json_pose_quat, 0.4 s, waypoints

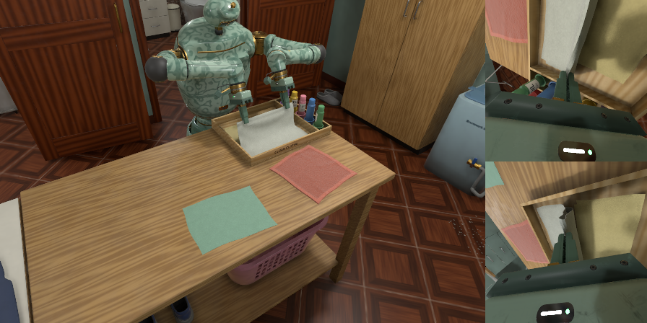R 545 -105 109, 42 0 -91, -91 0 -42, 2. L 542 114 111, 43 3 -90, -90 -1 -43, 2. Base. Camera 1456 -691 795, -65 41 -64, 53 85 0
{"right": {"position": [0.545, -0.105, 0.109], "rotation": [0.152, -0.692, 0.690, -0.150], "gripper": 0.002}, "left": {"position": [0.542, 0.114, 0.111], "rotation": [0.167, -0.695, 0.684, -0.147], "gripper": 0.002}, "base": [0.000, 0.000, 0.000]}

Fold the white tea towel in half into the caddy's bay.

{"right": {"position": [0.534, -0.104, 0.098], "rotation": [0.154, -0.692, 0.688, -0.155], "gripper": 0.000}, "left": {"position": [0.530, 0.114, 0.100], "rotation": [0.171, -0.694, 0.683, -0.147], "gripper": 0.000}}
